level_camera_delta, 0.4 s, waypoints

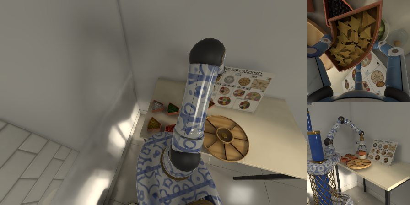R 331 646 481, -1 100 -2, 25 3 97, 91, tips 0 -75 145, 37 21 147, -37 21 147. Base. Camera 775, 0 82 57, 100 0 0

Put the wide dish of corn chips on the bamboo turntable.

R600500430498504499486t500512502i493491498m508489498 B500500500
